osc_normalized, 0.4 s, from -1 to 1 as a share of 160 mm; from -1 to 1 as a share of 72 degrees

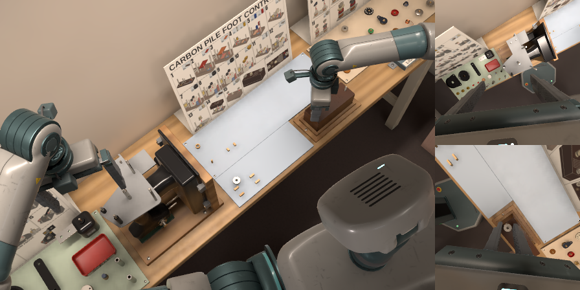R 521 -158 76, 0 0 -100, 90 -43 0, 30. L 361 451 400, 0 0 -100, 0 -100 0, 128. Base. Camera -54 238 1260, 44 -7 -90, -33 -94 -9

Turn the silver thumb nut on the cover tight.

[0.003, -0.002, -0.004, -0.001, 0.001, -0.122, 0.94, 0.000, 0.000, 0.000, 0.000, 0.000, 0.000, -1.00, 0.000, 0.000, 0.000]
